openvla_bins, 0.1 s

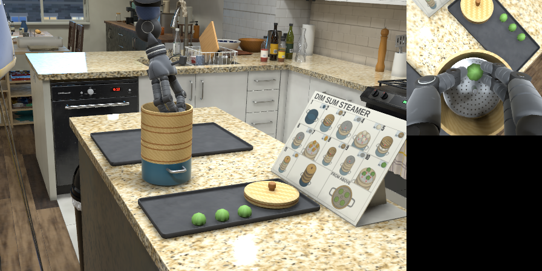R -78 -68 1475, 32 94 6, -40 19 -89, 26, tips 0 -25 177, 15 22 178, -15 24 178. Base. Camera 583, 3 -96 -29

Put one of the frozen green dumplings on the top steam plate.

129 128 128 128 128 128 19 128 128 128 128 127 128 128 128 128 128 128 128
